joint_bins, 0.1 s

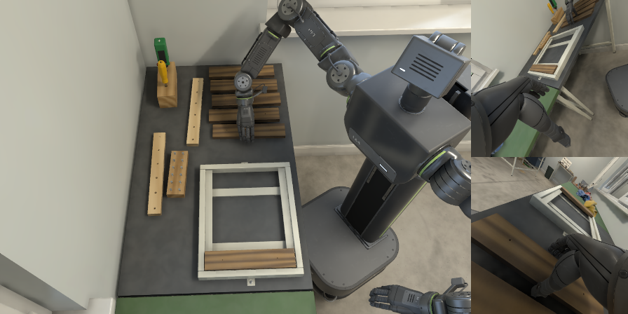R joints 48 104 -92 111 138 -37 -90, 273 -410 796, -7 4 -100, 51 86 0, 71, tips 12 -2 105, 18 81 106, 3 81 106, -10 81 102, -24 82 89. L joints 115 108 -112 128 110 -67 -42, 331 341 957, 0 0 -100, -50 87 0, 81, tips 13 10 103, 18 -89 104, 3 -90 105, -11 -90 102, -24 -88 86. Torso joints 684. Base. Camera 792 322 1993, -28 -46 -84, -85 53 0

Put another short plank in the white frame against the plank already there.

128 128 128 128 128 128 128 217 129 129 128 127 126 128 128 126 128 128 127 128 128 126 129 128 128 128 128 128 128 128 255 128 128 128 128 128 128 128 128 128 128 128 128 128 128 128 128 128 128 128
